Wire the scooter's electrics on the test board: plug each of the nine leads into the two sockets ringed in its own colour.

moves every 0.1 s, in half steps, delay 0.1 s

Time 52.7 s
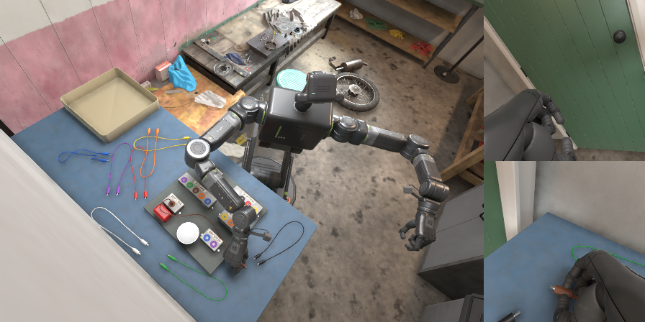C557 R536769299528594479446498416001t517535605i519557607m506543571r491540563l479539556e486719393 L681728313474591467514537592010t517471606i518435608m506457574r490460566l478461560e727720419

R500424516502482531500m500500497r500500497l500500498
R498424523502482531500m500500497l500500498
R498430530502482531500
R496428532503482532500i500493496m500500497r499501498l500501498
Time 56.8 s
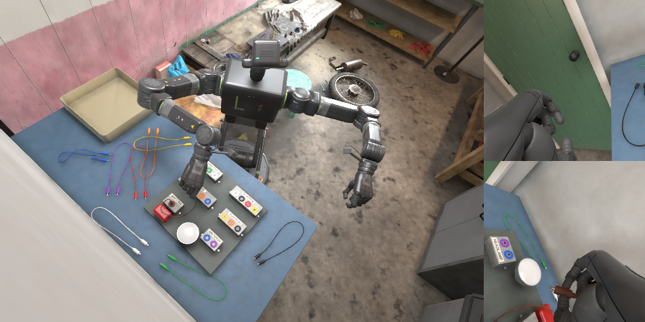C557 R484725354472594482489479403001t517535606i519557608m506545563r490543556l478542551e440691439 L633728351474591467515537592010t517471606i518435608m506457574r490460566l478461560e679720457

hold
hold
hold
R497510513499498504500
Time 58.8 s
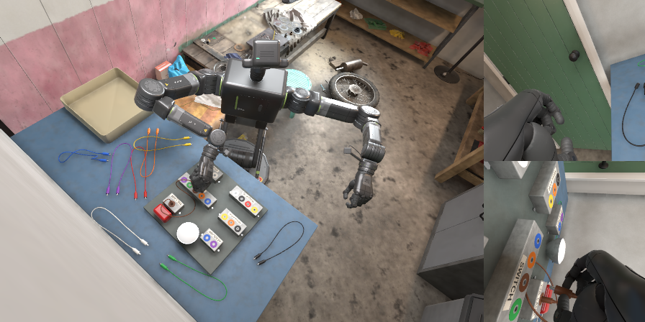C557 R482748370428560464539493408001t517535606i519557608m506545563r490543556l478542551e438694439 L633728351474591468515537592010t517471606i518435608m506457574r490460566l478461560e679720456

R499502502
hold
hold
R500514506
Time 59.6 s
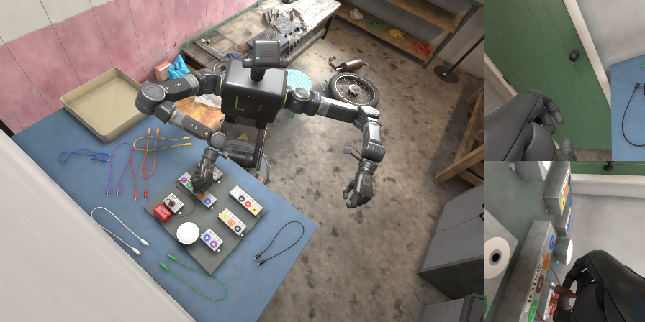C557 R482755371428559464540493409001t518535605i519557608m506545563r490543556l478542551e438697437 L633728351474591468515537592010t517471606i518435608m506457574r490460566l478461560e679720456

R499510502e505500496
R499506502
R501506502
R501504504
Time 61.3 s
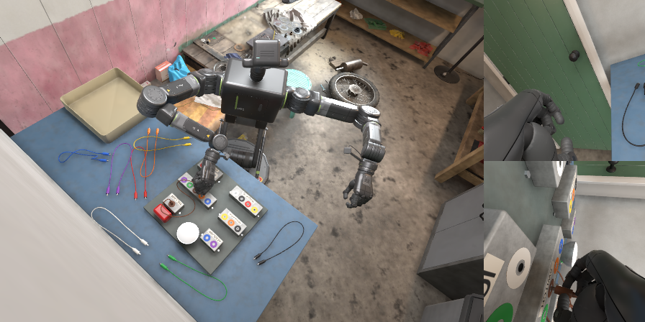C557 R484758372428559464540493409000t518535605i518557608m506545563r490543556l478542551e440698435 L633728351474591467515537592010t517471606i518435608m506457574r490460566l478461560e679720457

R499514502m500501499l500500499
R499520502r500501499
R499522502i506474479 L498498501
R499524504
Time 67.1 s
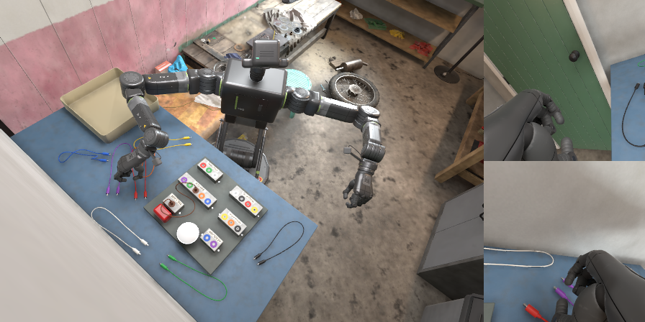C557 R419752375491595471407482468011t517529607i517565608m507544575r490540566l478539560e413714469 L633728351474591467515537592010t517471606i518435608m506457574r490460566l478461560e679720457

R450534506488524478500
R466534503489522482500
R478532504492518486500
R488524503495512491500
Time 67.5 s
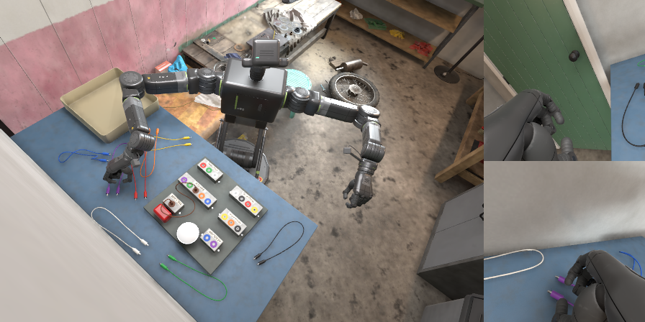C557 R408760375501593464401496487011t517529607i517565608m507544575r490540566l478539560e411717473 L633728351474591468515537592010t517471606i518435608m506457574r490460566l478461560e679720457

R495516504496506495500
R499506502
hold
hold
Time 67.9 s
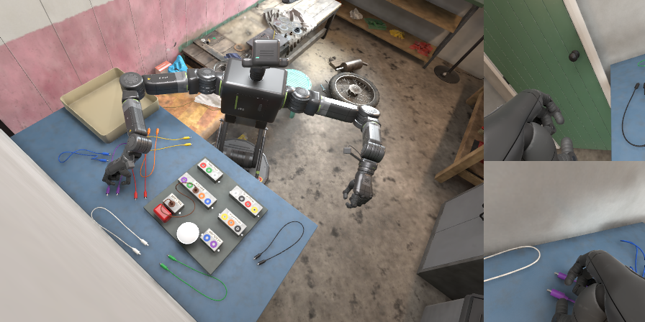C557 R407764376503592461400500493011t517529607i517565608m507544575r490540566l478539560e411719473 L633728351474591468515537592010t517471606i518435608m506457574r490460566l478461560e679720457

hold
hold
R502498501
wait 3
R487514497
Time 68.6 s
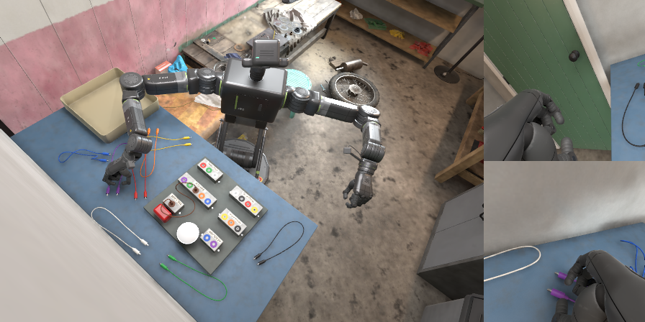C557 R407764376503592461400500492011t517529607i517565608m507544575r490540566l478539560e411719473 L633728351474591467515537592010t517471606i518435608m506457574r490460566l478461560e679720457

R478532494
R482542495
R493538498
R499528502
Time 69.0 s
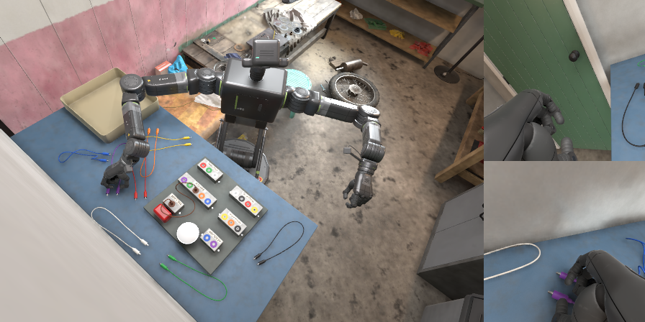C557 R404771374503592461400500492011t517529607i517565608m507544575r490540566l478539560e411720472 L633728351474591468515537592010t517471606i518435608m506457574r490460566l478461560e679720457

R501520504
R501512504
R502506501
R504504501e501494496
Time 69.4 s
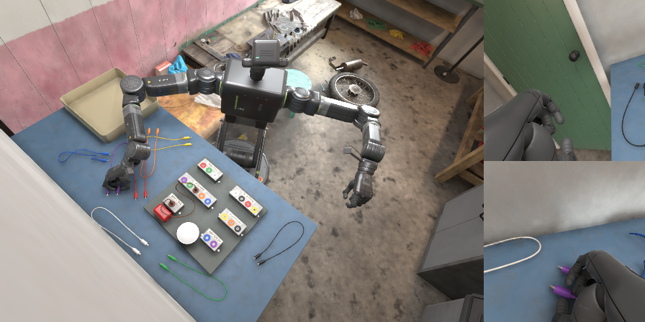C557 R404775374503592461400500492011t517529607i517565608m507544575r490540566l478539560e411722472 L633728351474591467515537592010t517471606i518435608m506457574r490460566l478461560e679720457

R505506503
R502504501
R501504502
hold
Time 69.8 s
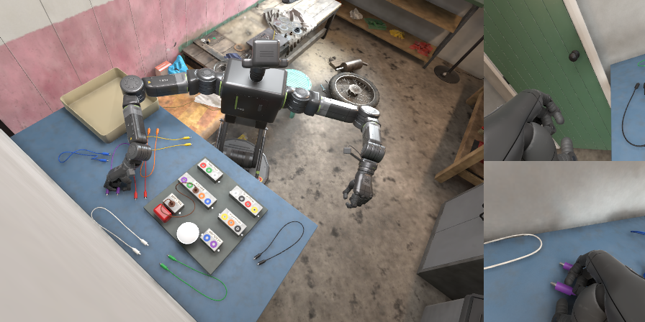C557 R405776374503592461400500492011t517529607i517565608m507544575r490540566l478539560e411721472 L633728351474591468515537592010t517471606i518435608m506457574r490460566l478461560e679720456

hold
hold
hold
R501498502t500502500i500497500
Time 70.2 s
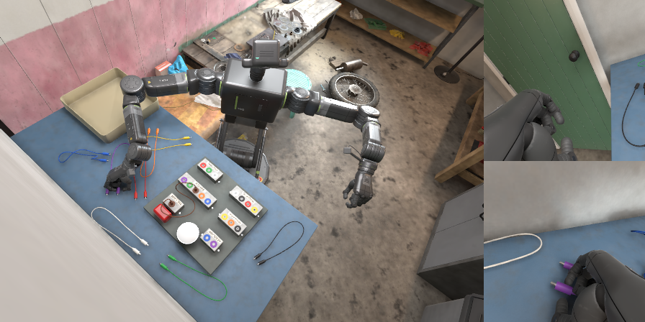C557 R405777374503592461400500492011t517529606i517565608m507544575r490540566l478539560e411722472 L633728351474591467515537592010t517471606i518435608m506457574r490460566l478461560e679720456

R501496502t500505500i500495500
hold
Ri501495500
Ri500495500
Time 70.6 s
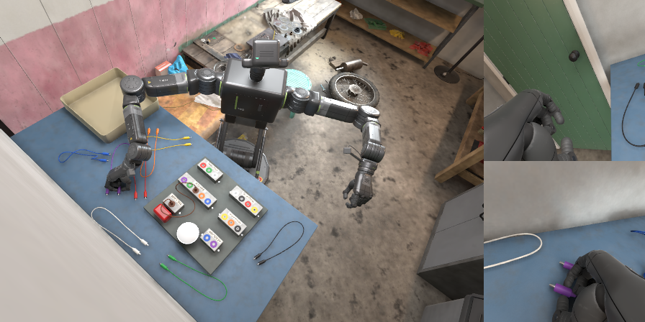C557 R405776374503592461400500492004t517533606i518561608m507544575r490540566l478539560e411722472 L633728351474591468515537592010t517471606i518435608m506457574r490460566l478461560e679720456

R501494502t500501500i500495500
R501490502i500500499
R501484502t501500498i501498498m500500499r500500499l501500499
R502476501501498504500t501504497i501496497m500500497r500500497l501500497
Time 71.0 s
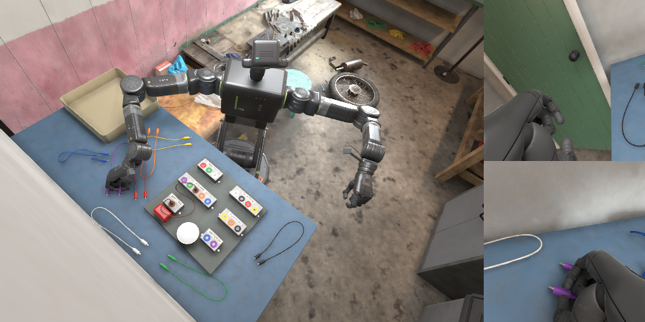C557 R405775374503592461400500492002t517534607i518558608m507544575r490540566l478539560e411721472 L633728351474591468515537592010t517471606i518435608m506457574r490460566l478461560e679720456

R507466502504494505500t501506496i501493496
R513462503507488510500i501494497m500500497r500500497
R519462503511482516500t500506498i501493498m500500497r500500497l501500497
R530462502512478522500m500500497
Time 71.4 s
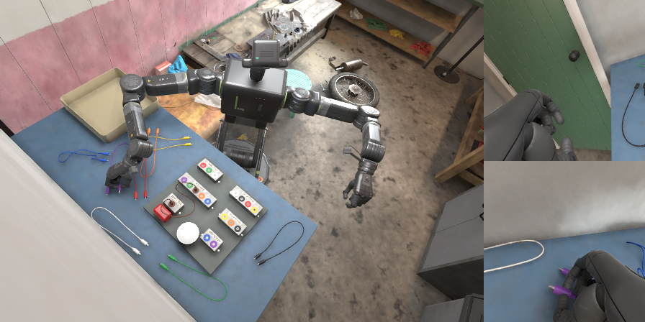C557 R406770375501593464401496488001t518535605i519557607m507544572r490540563l479539557e411720472 L633728351474591467515537592010t517471606i518435608m506457574r490460566l478461560e679720456

R537464504515476523500t500507497m500500497r500500497
R543466505515474523500t501508497i502492497m500500497r500500497l500500498
R545468506514474521500
R547470506514474521500i501492496m500500497r500501497l500500498e505480488
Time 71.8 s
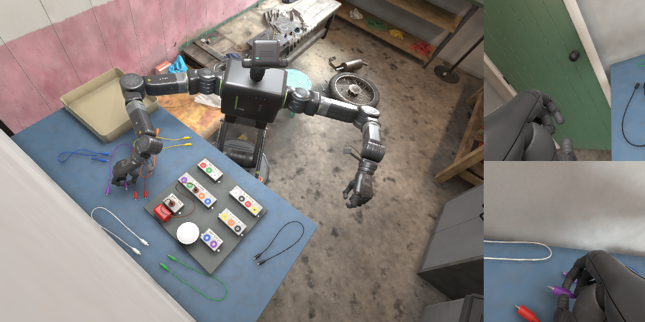C557 R413763375491596472406482470000t517535606i519556608m507544568r491540560l479539554e412718470 L633728351474591468515537592010t517471606i518435608m506457574r490460566l478461560e679720456

R547470506515474523500
R547470506515474523500m500500497l500501498
R550470507515474523500
R548470507515474523500m500501498r499501499
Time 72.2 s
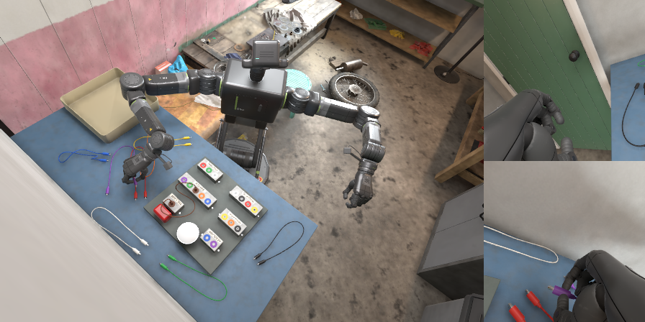C557 R424756377478596480420471448000t518535606i519556608m507544565r491541557l479540552e413714468 L633728351474591468515537592010t517471606i518435608m506457574r490460566l478461560e679720456

R548470507515474523500
R547470506514476521500m500501499r499502499l500501500
R547470506514476521500
R548472507517474522500e512472482
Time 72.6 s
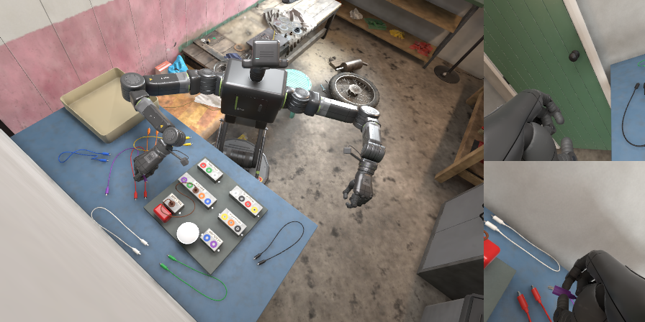C557 R434750378465593485437465431001t518535606i519556608m507545563r490542556l478541551e415711464 L633728351474591467515537592010t517471606i518435608m506457574r490460566l478461560e679720456

R546472508517474522500e514472482
R548470507515474523500
R548474507514474521500
R548476507514474521500
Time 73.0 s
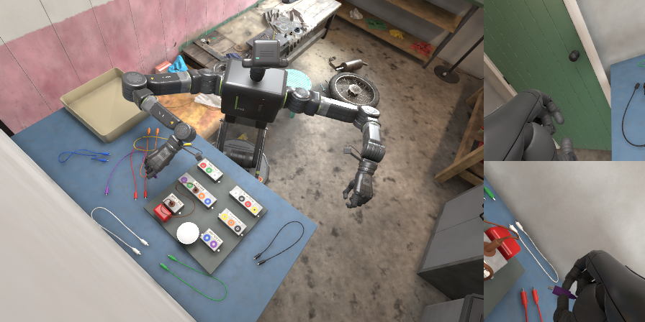C557 R444744380452587487457464417001t518535606i519556608m507545563r490543556l478541551e418706460 L633728351474591467515537592010t517471606i518435608m506457574r490460566l478461560e679720456

R550478507515474523500
R550482509515474523500
R550484509515474523500e523472477
R551490511514476521500
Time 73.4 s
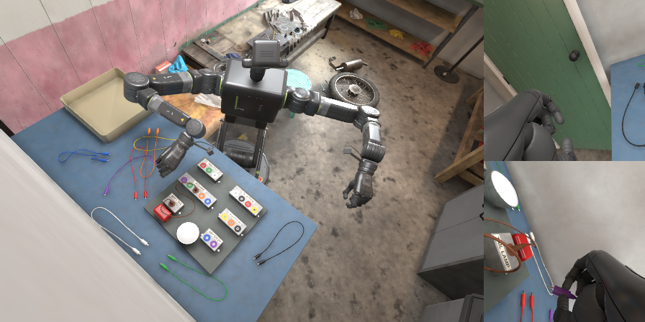C557 R454740381441579486480468407001t518535606i519556608m507545563r490543556l478541551e421702456 L633728351474591468515537592010t517471606i518435608m506457574r490460566l478461560e679720456

R550494509514476521500
R546504508516474520500
R538510508515474523500
R529520508515474523500
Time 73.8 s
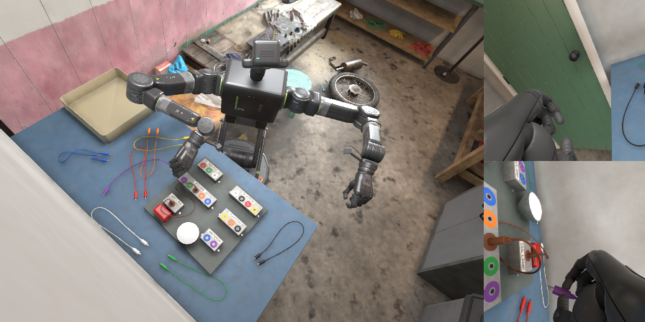C557 R464739382431570482503478403001t518535606i519556608m507545563r490543556l478541551e426697451 L633728351474591468515537592010t517471606i518435608m506457574r490460566l478461560e679720456

R521530507514476521500
R510536506513478517500
R505536505510482514500e503504495
R501530504507488510500
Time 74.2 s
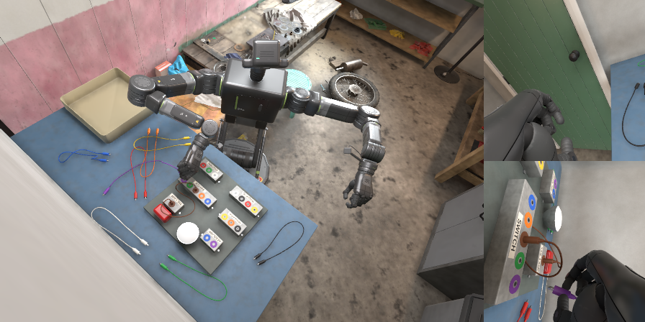C557 R468745383425561476522489403001t518535606i519556608m507545563r490543556l478541551e428698448 L633728351474591468515537592010t517471606i518435608m506457574r490460566l478461560e679720456

R501520502504492507500
R499512502503496503500
hold
hold
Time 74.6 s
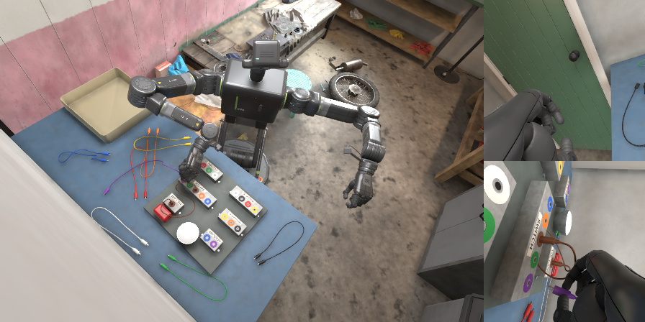C557 R468750383423558474527493404001t518535606i519556608m507545563r490543556l478541551e428699447 L633728351473591468515537592010t517471606i518435608m506457574r490460566l478461560e679720456

hold
hold
hold
R496498501
hold
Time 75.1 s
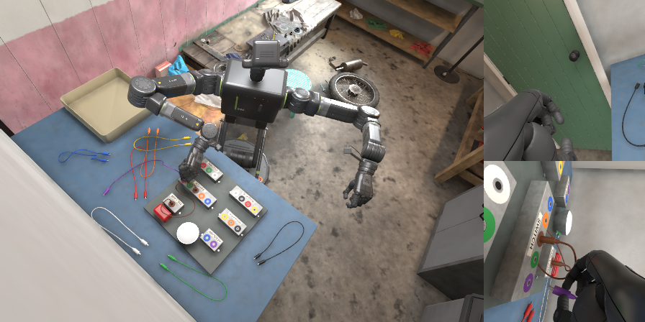C557 R468750383423559474527493404001t518535606i519556608m507545563r490543556l478541551e428699447 L633728351474591467515537592010t517471606i518435608m506457574r490460566l478461560e679720456

R497498503
hold
hold
R499510504
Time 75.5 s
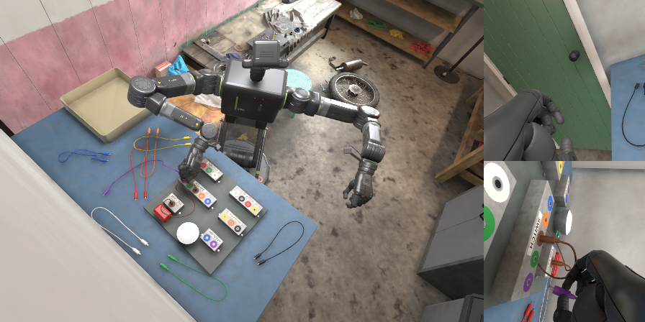C557 R468750383423559474527493404001t518535606i519556608m507545563r490543556l478541551e428699447 L633728351474591468515537592010t517471606i518435608m506457574r490460566l478461560e679720456

R500524506
R500528506
R499522502
R499516502
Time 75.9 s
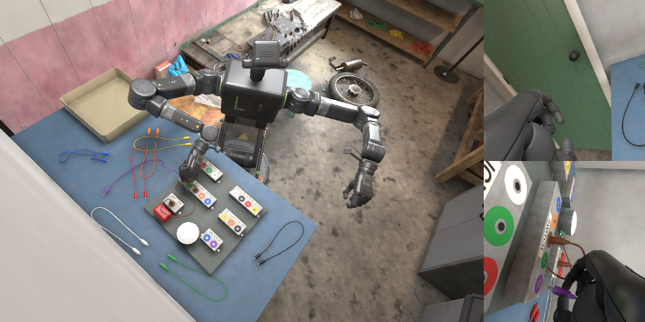C557 R468754383423559474527493404001t518535606i519556608m507545563r490543556l478541551e428701446 L633728351474591468515537592010t517471606i518435608m506457574r490460566l478461560e679720456

R499512502
R501508502
R501504502
R503502503
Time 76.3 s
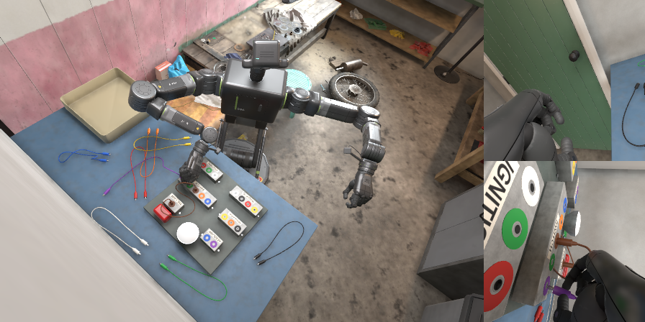C557 R468757383423559474527493404001t518535606i519556608m507545563r490543556l478541551e428703445 L633728351474591467515537592010t517471606i518435608m506457574r490460566l478461560e679720456

R508502506
R512502507
R510500507
R505500505
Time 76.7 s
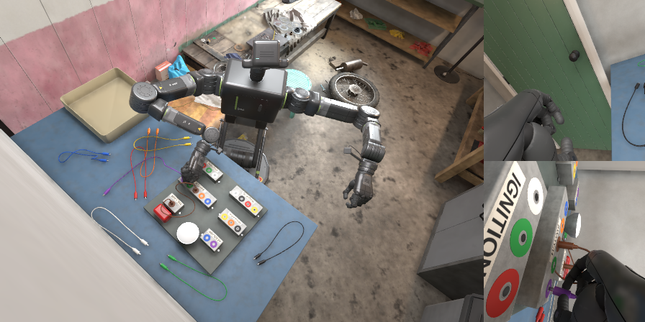C557 R470757384423559474527493404001t517535606i518556608m507545563r490543556l478541551e430703443 L633728351474591467515537592010t517471606i518435608m506457574r490460566l478461560e679720456

R499500502
hold
hold
hold
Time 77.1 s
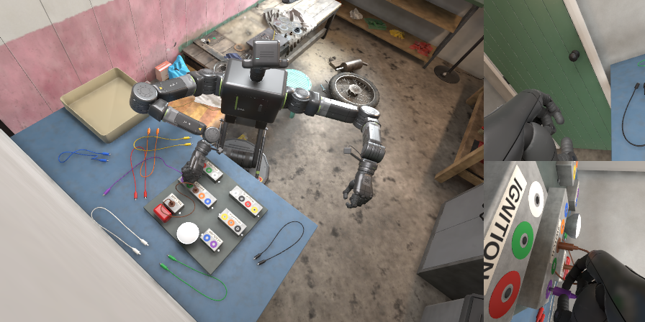C557 R471757384423559474527493404001t517535606i518556608m507545563r490543556l478541551e430703443 L633728351474591468515537592010t517471606i518435608m506457574r490460566l478461560e679720456

hold
hold
R496502501t502516491i503485490m500499501r500500501
Rt503524484i505478483l500500501
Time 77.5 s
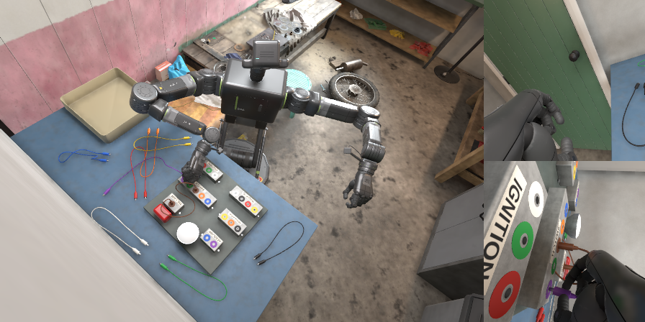C557 R471757384423559474527493404001t517535606i518556608m507545563r490543556l478541551e430703443 L633728351474591468515537592010t517471606i518435608m506457574r490460566l478461560e679720456

R496506501t504528480i506475479m500500501
R499510502i506474478r500501500l500500499
R499514502t505527480m500501499r500501499e505504495
R501516502e503500495
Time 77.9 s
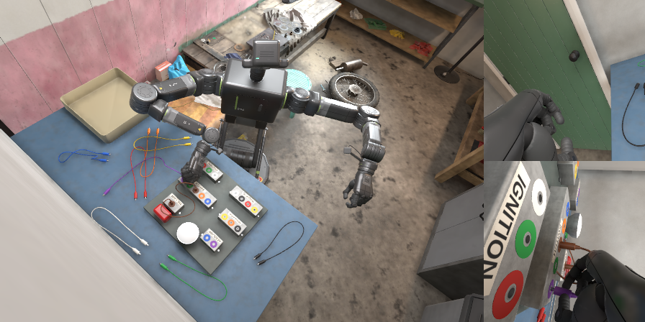C557 R470758384423558474527493404000t516536606i518557609m507545564r490543557l478541552e430704443 L633728351474591467515537592010t517471606i518435608m506457574r490460566l478461560e679720456

R501518504500498500500
R501522502
R499522502
R499526502
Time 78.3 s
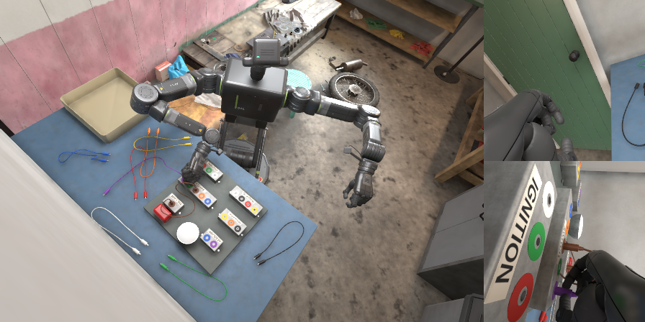C557 R471760384423558473528492404000t515536606i518557609m507545563r490543556l478541551e430704442 L633728351473591467515537592010t517471606i518435608m506457574r490460566l478461560e679719457

hold
hold
R496514499
R496506499
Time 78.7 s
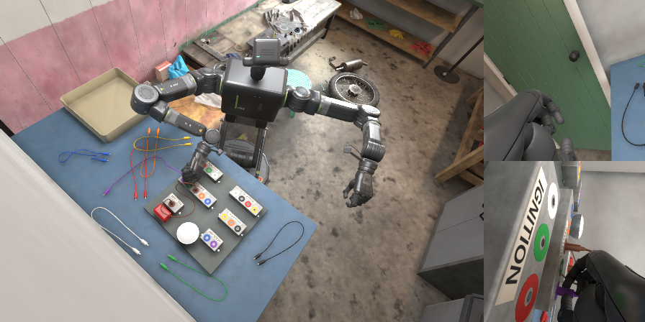C557 R471760384423558473528491404000t513537605i518558609m507545563r490543556l478541551e430705442 L633728351473591467515537592010t517471606i518435608m506457574r490460566l478461560e679719457

R496500499
R498494501
R498494501
R498494501t506524482i506474478
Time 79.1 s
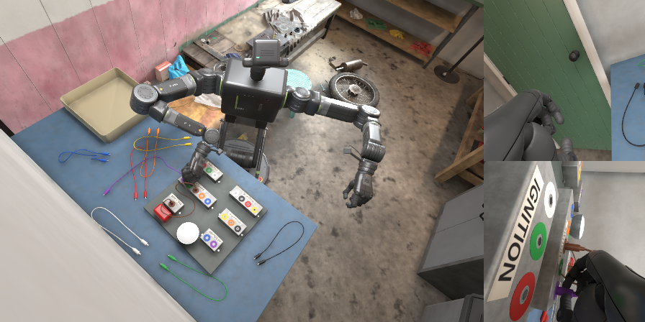C557 R471760384423559473528493404000t515537606i518557609m507545563r490543556l478541551e430704443 L633728351474591467515537592010t517471606i518435608m506457574r490460566l478461560e679719457

Rt505521486i505477483m500500499r500500499l500501500
Rt504518489i504480486
Rt503515491i503483489
Rt501505497i501494497m500500501l500499500
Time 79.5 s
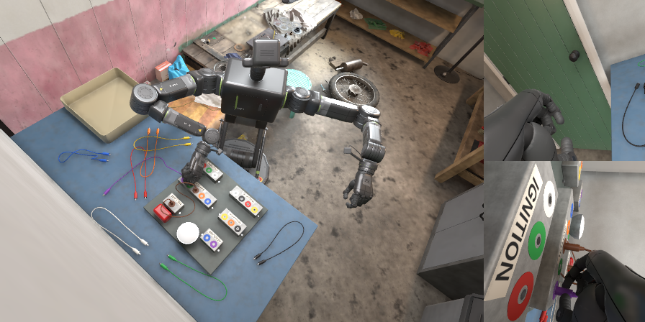C557 R470760384423558474528493404000t515537606i519557609m507545562r490543556l478542550e430704443 L633728351473591467515537592010t517471606i518435608m506457574r490460566l478461560e679719457

Rt500500499i500501500m500500501r500500501
Rt500499500
Rt500498500i500502500
Rt500498500i500502500
Rt500495500i499506499m500499502r500499501l501500501
Rt501493500i499508498m500499505r500498503l501499503
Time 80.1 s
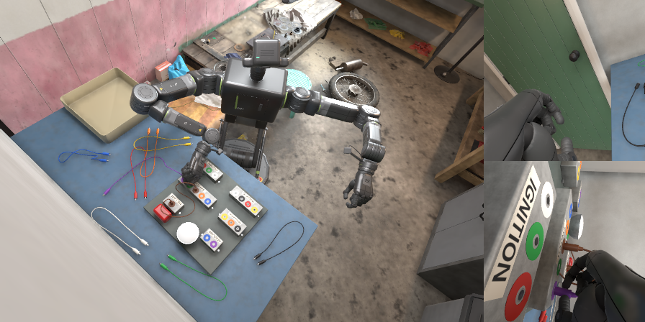C557 R471759384423558473528493404003t515534606i519559610m507545563r490543556l477541551e430704443 L633728351474591467515537592010t517471606i518435608m506457574r490460566l478461560e679719457

Rt502495500i499505498m500500506r500499503l501498506
Rt502498500m500500506r500498506l500500504
Rm500500506r500499505l500500502
Rr500500504l501500502
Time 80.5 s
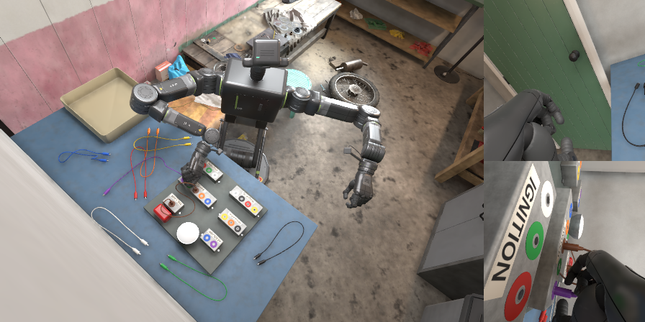C557 R470759384423558473528493404012t517528606i518566608m507545569r490541560l478540555e430704443 L633728351474591467515537592010t517471606i518435608m506457574r490460566l478461560e679719457

R501496502m499499503r500500502l501500502
R510484506501506498500i500499500r500500502
R519470507500512494500m500499501l500500502
R522458506501520489500m500500501r500500502e524476481
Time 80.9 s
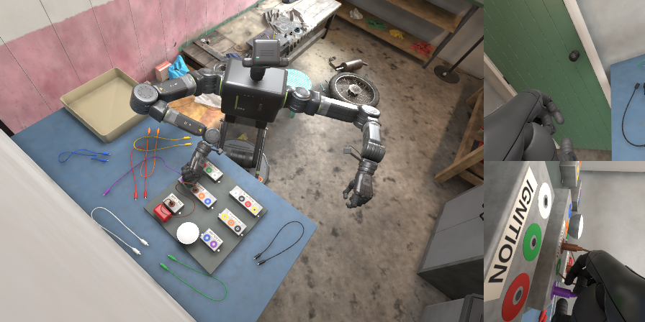C557 R471758384423559475526493404011t517528606i518566608m506544573r490541564l479540557e431703442 L633728351474591468515537592010t517471606i518435608m506457574r490460566l478461560e679719457

R520452505503528482500e526472482
R513446503503532481500e523474485
R507446502501532481500l500499501e523466494
R498448501501532481500e519454503
